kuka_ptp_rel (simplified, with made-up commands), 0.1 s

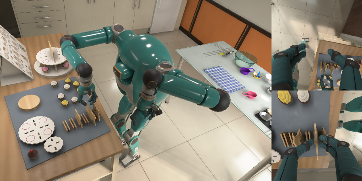R joints 98 29 -68 97 -88 95 91, 394 39 119, -4 0 -100, -100 4 4, 14, tips 0 -16 146, 12 15 146, -12 15 147. L joints 106 112 -66 123 -60 103 40, 298 380 288, 1 1 -100, 100 1 1, 60, tips 0 39 145, 12 -38 146, -12 -37 146. Torso joints 468. Base. Camera 721 754 981, -50 -53 -69, -80 58 13

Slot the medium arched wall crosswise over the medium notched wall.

R: PTP_REL {A1 -0.34, A2 -0.03, A3 -0.23, A4 0.06, A5 -0.35, A6 -0.27, A7 -0.05}
R: GRIP(14.1)
L: PTP_REL {A1 0.03, A2 -0.08, A3 0.03, A4 0.01, A5 0.01, A6 0.03, A7 0.10}
L: GRIP(60.0)
